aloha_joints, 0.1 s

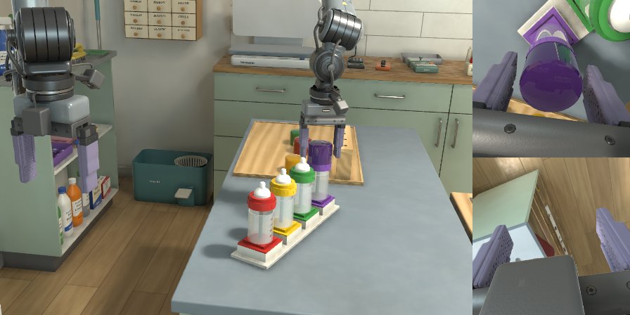R joints 1 1 30 114 0 -116 40, 369 -436 282, 0 0 -100, -94 -35 0, 94. L joints 67 41 -106 92 -59 -18 -87, 423 236 155, 0 0 -100, -72 -70 0, 71. Torso joints 718. Base. Camera 1056 -884 605, -58 74 -35, 78 63 2
[1.170, 0.713, -1.846, 1.602, -1.033, -0.314, -1.527, 0.75, 0.023, 0.019, 0.518, 1.986, 0.007, -2.019, 0.694, 1.00, 0.718, 0.000, 0.000, 0.000]

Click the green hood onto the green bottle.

[1.189, 0.730, -1.838, 1.635, -1.058, -0.313, -1.510, 0.75, 0.023, 0.018, 0.517, 1.986, 0.007, -2.019, 0.695, 1.00, 0.718, 0.000, 0.000, 0.000]
